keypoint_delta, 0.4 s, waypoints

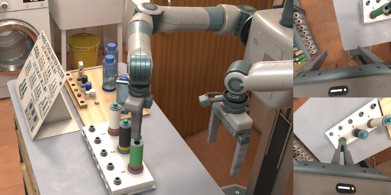R 19 904 1099, 0 100 0, 29 0 96, 13. L 266 804 901, 0 100 0, -34 0 94, 128. Base. Camera 1110, 3 57 82, 100 -6 0

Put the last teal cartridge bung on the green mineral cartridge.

R499501503503500512496500487 L500500501499500499499500499 B500500500
